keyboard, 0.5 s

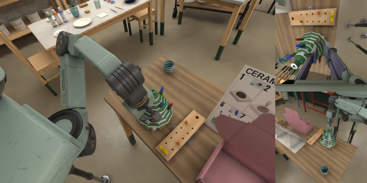R -16 474 263, 16 97 16, -73 23 -64, 21. Base. Camera 650, -9 78 62, 99 11 0

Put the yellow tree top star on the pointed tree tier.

> d44 f65 s71 k6 j6
